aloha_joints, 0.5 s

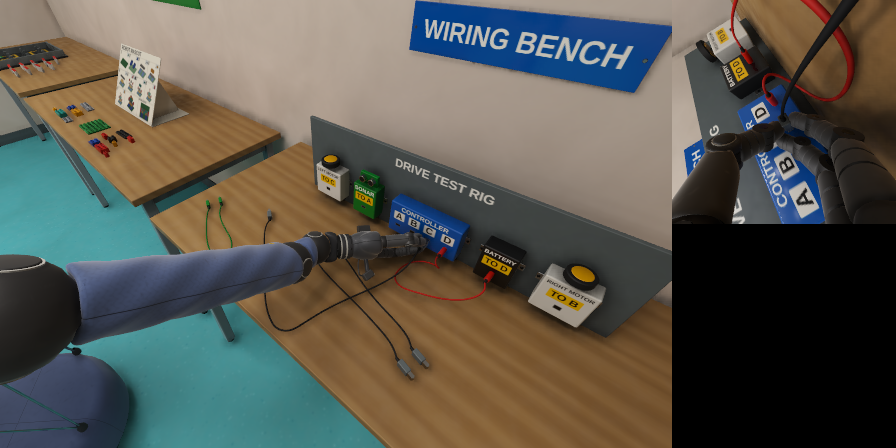R joints 85 66 -121 72 14 -48 -34, 961 -924 68, 73 -67 -14, 29 49 -82, 0, tips 0 -11 176, 15 15 179, -15 1 174. Torso joints 605. Base. Camera 391 -1099 648, 59 45 -67, 59 -80 -1
[1.475, 1.151, -2.119, 1.250, 0.240, -0.843, -0.591, 0.00, 0.000, -0.011, 0.176, 0.015, 0.015, 0.179, -0.015, 0.001, 0.174, 0.605, 0.000, 0.000, 0.000]

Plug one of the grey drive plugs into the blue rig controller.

[1.466, 1.131, -2.108, 1.217, 0.225, -0.831, -0.581, 0.00, 0.000, 0.009, 0.166, 0.015, -0.011, 0.166, -0.015, -0.009, 0.170, 0.605, 0.000, 0.000, 0.000]
